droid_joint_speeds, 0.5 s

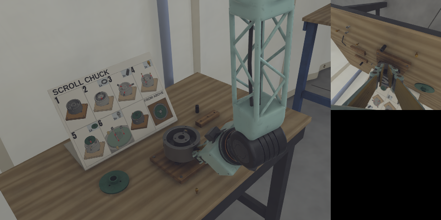R joints 30 48 136 75 -49 -21, 403 -498 951, -24 -70 -67, 94 0 -34, 14. Torso joints 223. Camera 922 -4 1597, -52 -65 -56, -75 66 -8

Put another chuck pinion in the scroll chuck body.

[0.00, 0.00, 0.00, 0.00, 0.00, 0.00, 0.83, 0.000]
